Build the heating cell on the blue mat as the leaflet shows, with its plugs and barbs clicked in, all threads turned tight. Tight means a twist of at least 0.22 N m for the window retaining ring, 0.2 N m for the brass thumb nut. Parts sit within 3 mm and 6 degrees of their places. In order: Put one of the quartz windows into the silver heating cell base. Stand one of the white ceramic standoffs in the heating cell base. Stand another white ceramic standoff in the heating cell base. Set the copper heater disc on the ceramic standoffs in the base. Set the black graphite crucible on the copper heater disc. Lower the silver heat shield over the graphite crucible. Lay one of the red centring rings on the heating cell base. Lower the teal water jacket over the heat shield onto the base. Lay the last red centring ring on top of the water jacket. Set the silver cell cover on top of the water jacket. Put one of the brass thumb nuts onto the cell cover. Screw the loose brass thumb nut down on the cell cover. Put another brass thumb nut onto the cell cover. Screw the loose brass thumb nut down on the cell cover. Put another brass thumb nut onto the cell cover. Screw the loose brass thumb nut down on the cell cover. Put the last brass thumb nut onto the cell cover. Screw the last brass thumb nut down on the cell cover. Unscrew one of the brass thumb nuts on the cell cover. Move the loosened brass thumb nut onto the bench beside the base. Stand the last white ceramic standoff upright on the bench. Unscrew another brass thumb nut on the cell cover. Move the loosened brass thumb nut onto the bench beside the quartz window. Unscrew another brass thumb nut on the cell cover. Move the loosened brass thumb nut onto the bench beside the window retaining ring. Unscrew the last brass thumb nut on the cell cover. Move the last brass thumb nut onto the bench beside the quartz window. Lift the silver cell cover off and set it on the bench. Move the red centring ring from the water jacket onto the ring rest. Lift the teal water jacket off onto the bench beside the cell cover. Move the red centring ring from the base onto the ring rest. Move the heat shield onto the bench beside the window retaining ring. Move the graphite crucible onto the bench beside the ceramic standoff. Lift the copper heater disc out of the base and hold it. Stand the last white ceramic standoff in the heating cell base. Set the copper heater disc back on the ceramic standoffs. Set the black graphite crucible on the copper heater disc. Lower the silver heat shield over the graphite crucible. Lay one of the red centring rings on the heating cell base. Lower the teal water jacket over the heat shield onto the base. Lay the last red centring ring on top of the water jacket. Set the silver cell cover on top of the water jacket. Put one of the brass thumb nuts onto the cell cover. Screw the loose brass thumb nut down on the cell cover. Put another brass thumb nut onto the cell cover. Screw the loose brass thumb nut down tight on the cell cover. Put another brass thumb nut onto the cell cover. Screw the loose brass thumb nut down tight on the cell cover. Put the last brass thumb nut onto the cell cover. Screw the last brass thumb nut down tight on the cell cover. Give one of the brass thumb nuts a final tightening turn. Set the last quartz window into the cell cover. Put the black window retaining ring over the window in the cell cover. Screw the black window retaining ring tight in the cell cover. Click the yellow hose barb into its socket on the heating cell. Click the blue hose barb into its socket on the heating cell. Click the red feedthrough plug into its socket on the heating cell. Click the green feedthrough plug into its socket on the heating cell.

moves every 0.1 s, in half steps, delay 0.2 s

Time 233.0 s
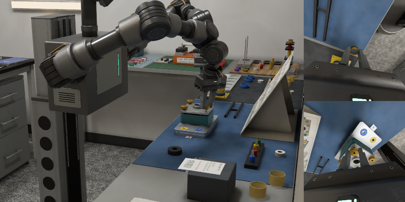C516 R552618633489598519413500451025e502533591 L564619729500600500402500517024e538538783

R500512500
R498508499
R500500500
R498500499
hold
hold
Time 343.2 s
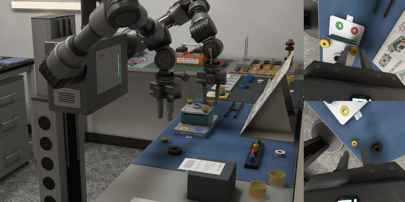C516 R513621607500600500571500430035e480520564 L559620653500600500588500453035e546527710

L500498500500614500500
L500500500500614500500
L500500500500614500500e494492498
L499500502498614499500e501500503
L500500500498614499500e501500503
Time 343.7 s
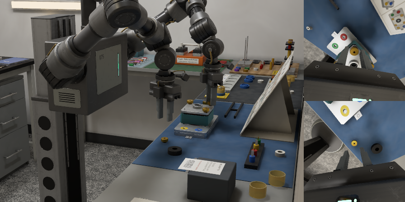C516 R513621607500600500571500430035e480520564 L559620652500600500504500400035e543523708

L500500500500614500500e502502501
L500500500501612498500
L500500500501614498500e502502501
L500498500500614500500
L500500500500614500500e503504503
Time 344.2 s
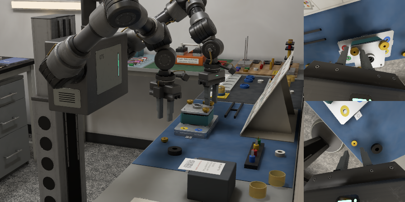C516 R513621607500600500571500430035e480520564 L560620653501600500416500446035e543523709

L499500502500616500500
L497500501500616500500e498498499
L500498500500614500500e502500501
L500500500500616500500
L500500500500614500500e502502501
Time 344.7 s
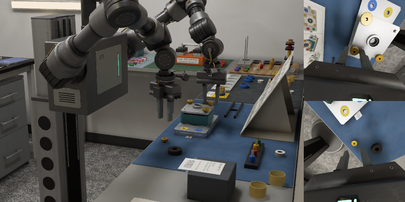C516 R513621607500600500571500430035e480520564 L559620653500600500411500546035e543523709

L498500499500614500500
L500500500500606500487
L500500500500572500500
L500498500500532500500
hold
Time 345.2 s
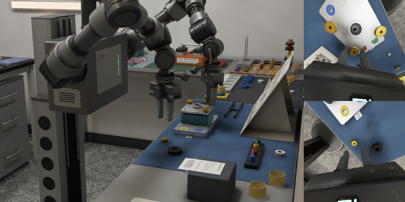C516 R513621607500600500571500430035e480520564 L559620653500600500483500598032e542521708

L502498501500500500495
hold
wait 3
L500498500501452498500
L500498500500406500500
L500498500500386500500
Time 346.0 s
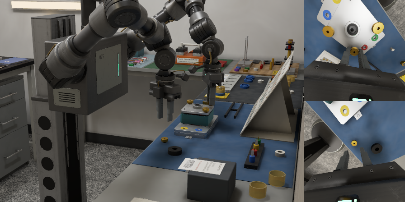C516 R513621607500600500571500430035e480520564 L559620652500600500474500597024e542522708

L500498500500388500500
L500498500500386500500
L499498502500386500500
L499498502500384500500e512516507
L499498502500384500500
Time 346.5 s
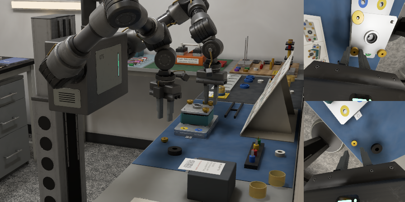C516 R513621607500600500571500430035e480520564 L559620652500600500404500527024e547527710

L499498502500386500500
L499498502500384500500
L499498502500386500500e509516504
L499498502500386500500
L499498502500386500500e502502501
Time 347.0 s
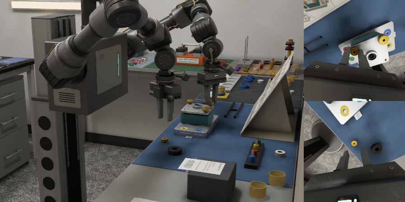C516 R513621607500600500571500430035e480520564 L560620652500600500428500430024e550532712

L499498502500386500500e500498500
L499498502500384500500e500502500
L500498500500386500500e497498501
L500498500500386500500
L500498500500384500500e498494499
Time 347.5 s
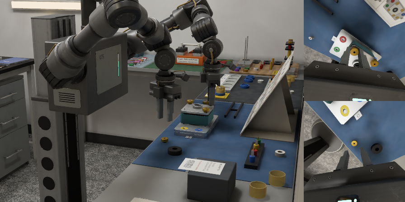C516 R513621607500600500571500430035e480520564 L560620653500600500524500403024e550533712

L500498500500384500500
L500498500500384500500e497494501
L500498500500386500500e497494503
L500498500500386500500
L500498500500386500500e499498502
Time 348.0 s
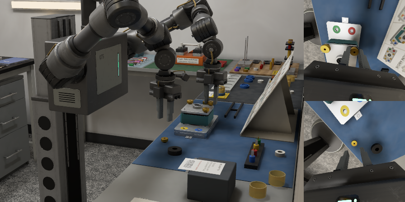C516 R513621607500600500571500430035e480520564 L559620653500600500596500473024e550533712

L500498500500386500500
L500498500500386500500e501502503
L500498500500392500500e497494501
L500498500500430500500
L500498500500470500510
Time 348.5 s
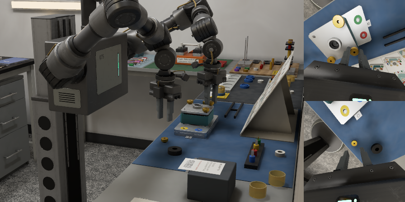C516 R513621607500600500571500430035e480520564 L559620653500600500574500567024e551533712

hold
L500498500500510500500
L500498500500550500500e492486499
L500500500500590500500
L500500500500610500500
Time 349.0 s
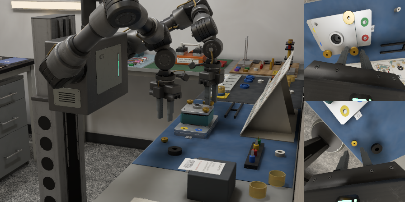C516 R513621607500600500571500430035e480520564 L559619653500600500575500566034e550532712

L499500502500614500500e486480497
L500500500500614500500
L498500499500616500500
L498500499498614499500e483476495
L499500502500614500500
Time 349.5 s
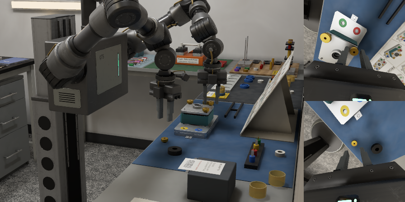C516 R513621607500600500571500430035e480520564 L559620652500600500595500470034e547528710

L500498500500616500500
L500498500500614500500
L500500500498614499500e496492500
L500500500498614499500
L499500502500614500500e502502501
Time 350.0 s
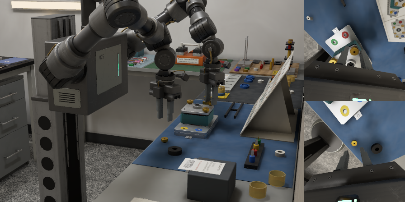C516 R513621607500600500571500430035e480520564 L559619652500600500522500403034e543523709

L500500500501616498500
L500500500500616500500e502502501
L500500500500616500500
L500500500500614500500e504504502
L500500500501614498500
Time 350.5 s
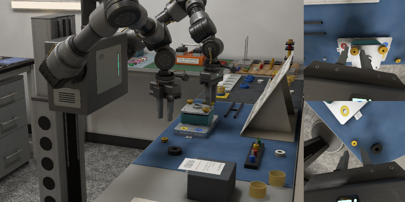C516 R513621607500600500571500430035e480520564 L559620653500600500427500431034e543522709

L500500500500614500500e503504503
L500498500500614500500
L500500500500616500500e503504503
L499500502500614500500
L500500500500614500500e504502502
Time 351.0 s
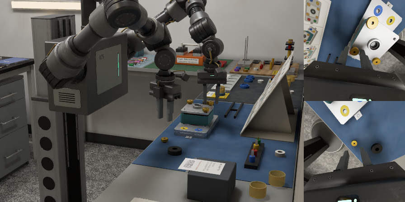C516 R513621607500600500571500430035e480520564 L560619653500600500404500528034e543523709

L500498500500614500500
L500500500500614500500
L500500500500608500487
L498498499500572500500
L500498500500530500500
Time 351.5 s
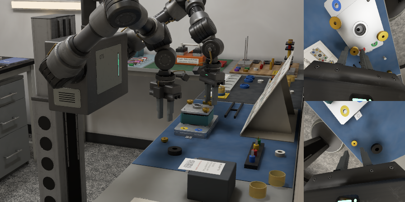C516 R513621607500600500571500430035e480520564 L560620653500600500475500597034e541521708

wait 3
L502500501500500500495
hold
hold
L502500501500452500500
L502500501500406500500
L502500501500386500500
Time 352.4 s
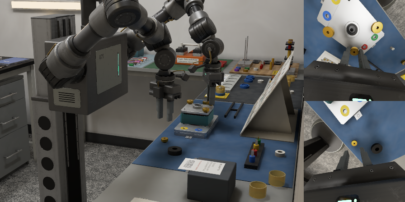C516 R513621607500600500571500430035e480520564 L559619652500600500485500599025e541521708

L502500501500386500500
L502500501500384500500
L501500503500386500500
L499500502500384500500
L499500502500384500500e510516502
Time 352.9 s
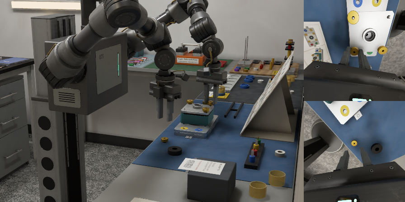C516 R513621607500600500571500430035e480520564 L559619652500600499408500539025e546526711

L499500502500386500500
L499500502500386500500
L499500502500384500500
L499500502499386502500
L499500502499384502500e507512503
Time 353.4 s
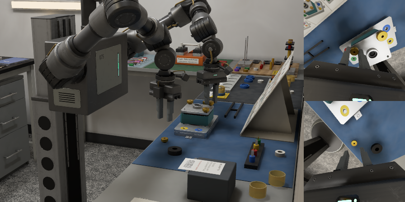C516 R513621607500600500571500430035e480520564 L560619652501600500420500440025e550531712

L499500502499386502500e499498497
L499500502500386500500
L499500502500386500500e497496497
L499500502499386502500
L500500500499386502500e496496498
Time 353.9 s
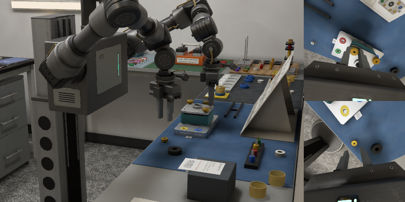C516 R513621607500600500571500430035e480520564 L560619653501600500512499401025e551533712

L500500500499386502500e495494496
L500500500500384500500
L500500500500384500500e499498497
L500500500500384500500
L500500500500384500500e499498497
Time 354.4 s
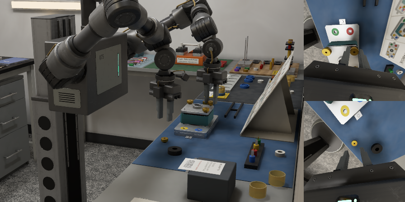C516 R513621607500600500571500430035e480520564 L560619653500600500592500460025e550533712

L500500500499384502500e498498499
L500500500500386500500
L500500500500392500500
L500500500499430502500e504506502
L500500500500468500500
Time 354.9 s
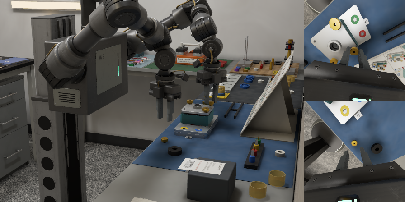C516 R513621607500600500571500430035e480520564 L559619653500600500581500559025e551534712

hold
hold
hold
L500498500
L500492500
L500488500
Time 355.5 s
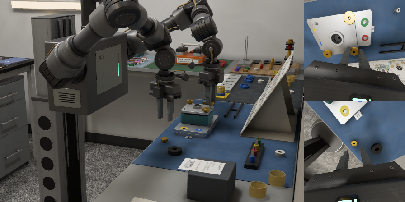C516 R513621607500600500571500430035e480520564 L559619653500600500565500576025e551534712

L500486500
L500490500
hold
L500498500
hold
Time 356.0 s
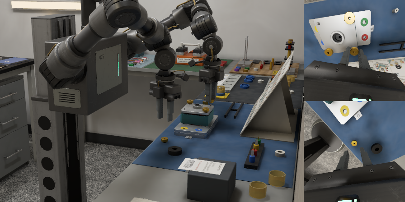C516 R513621607500600500571500430035e480520564 L559617653500600500565500576025e550533712

hold
R507498505500518500503 L500480506500510500500
R513496510500540500500e508498512 L498464516500526500500e487468521
R522494515500564500500e512498518 L494470534500552500500e488466538
R527492520500580500500 L493488553500576500500e495476554
R532492522500588500500 L493502564499590502500e498484562
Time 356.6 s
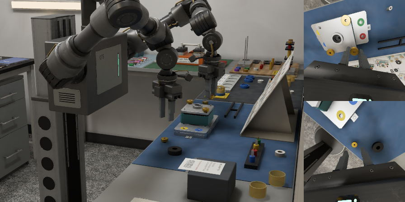C516 R516620609500600501550501413038e481519566 L559612656501600500579500562025e548528716

R535492521498592499500 L493508564500592500500e498488562
R533494520498594499500 L491510563500594500500e496490561
R531494519500592500500 L490508565500594500500e495492559
R530492521500592500500 L490508565500594500500e494492560
R530492521500594500500 L492510566500594500500
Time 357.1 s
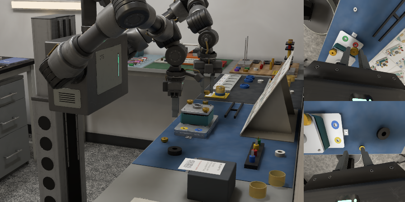C516 R524618615500600500470500404038e486522571 L557613673500600499598500483025e548525732

R532492522500594500500 L492510566500594500500
R533494520500592500500 L493508564500594500500
R531492519498592499500 L491508563501594498500e488498556
R531494519500592500500 L491508563501594498500e486498555
R530492521500592500500 L491508563500594500500e485504557
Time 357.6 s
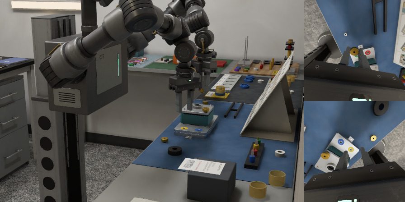C516 R533616620500600500408500460038e492525576 L555616690500600499551499414025e546524749

R532492522500594500500 L493508564500594500500e486508559
R532492522498592499500 L492510566501592498500e484510559
R533492520500592500500 L492512566501594498500e486518559
R530494521500592500500e512504533 L491522559502594501500e499540560
R531492519500594500500e512498540 L494534552500592500500
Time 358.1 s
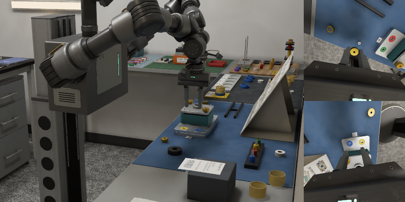C516 R541614626500600500409500541038e498530583 L553619707500600499469499405025e542527765

R533492520500592500500e509494541 L497556538500570500500
R531494519500590500500e511500537 L496574524501544498500
R529494519500584500500e513510531 L498568510501522498500
R526496515500576500500e511510531 L499552502
R519498512500558500500e506502526 L501532498e514530497
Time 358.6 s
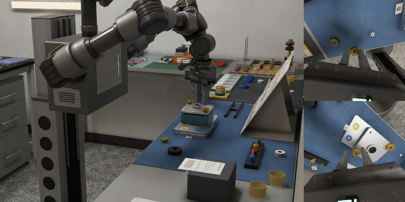C516 R549612631499600500469500595038e501530593 L552633716500600500424500435025e546539772

R510502506498538499500e503500514 L498518499e510524502
R505506504499520497500
R502508501
R500506500
R500502500502500501500
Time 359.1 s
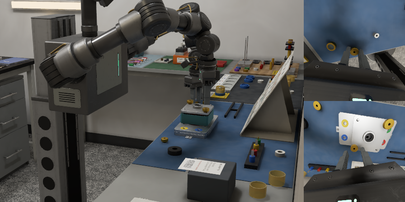C516 R552613633500600500500500600038e502531597 L552638716500600499424500435025e548544772

L500500500
R500500500500500500500
hold
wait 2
R498514499 L500506500
R499528497 L500514500
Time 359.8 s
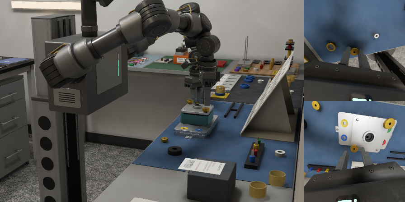C516 R552614633500600500500500600038e502531596 L552638716500600499424500435025e548544772

R501530498 L501514498
R501522498 L501508498
R498514499 L500504500
R498510499
hold
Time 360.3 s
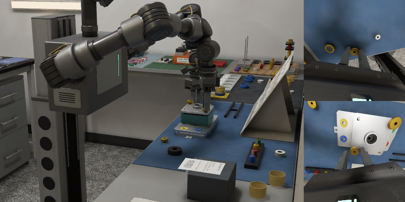C516 R552620632500600500500500600038e504535595 L552641716500600500424500435025e549545771

hold
hold
R499498502500500500479 L499502502500500500510
hold
hold
R500500500
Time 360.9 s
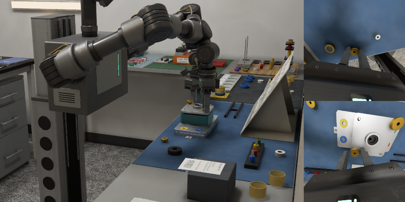C516 R552620633500600500500500600038e504535595 L552641716500600499424500435025e549545771

L498500499
hold
R500500500500498500500 L501498498
R500500500500484500500 L500486500
R500500500500468500500 L500472500
R498500499500460500500 L500468500
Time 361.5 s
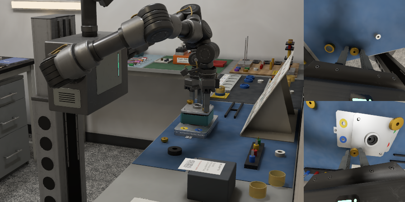C516 R552620633500600500499500600025e504535595 L552641716500600500424500435035e549545771

R498500499500458500500 L500472500
R501500498500460500490e494486508 L498484499
R501500498500458500500
R501500498500458500500 L500500500
R501500498500458500500
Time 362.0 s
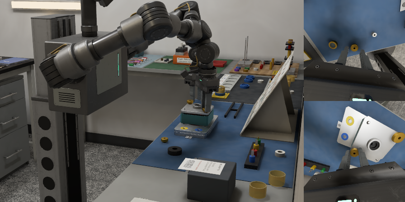C516 R552620633500600500465500594024e503533596 L551634716500600499424500435035e547542772

R500500500500460500500
R500500500500460500500
R500500500500460500500
R500500500500462500500
R500500500500476500500
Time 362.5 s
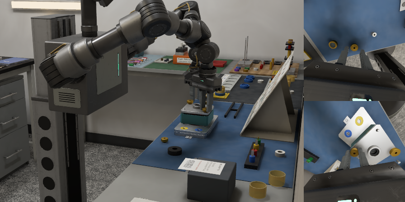C516 R552620633500600500433500575024e502531598 L552635716500600500424500435035e547542772

R500500500500490500500
hold
hold
R500500500500452500500e492486510
R500500500500404500500
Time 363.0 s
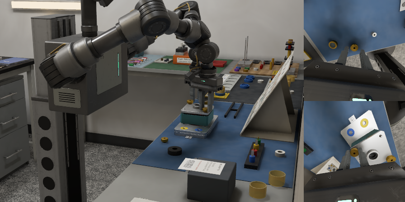C516 R552620633500600500423500564024e502530598 L552635716500600500424500435035e547542772

R500500500501384498500
R500500500500384500500
R500500500500382500500e499496502
R500500500500382500500e502504494
R500500500502382501500
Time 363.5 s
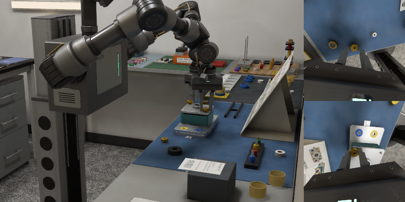C516 R552620633500600500401500483024e500526602 L552634716500600500424500435035e547542772

R500500500502382501500e497498501
R500500500500382500500e502504494
R500500500501384498500e502504494
R500500500501384498500e498498499
R500500500500382500500e498498499
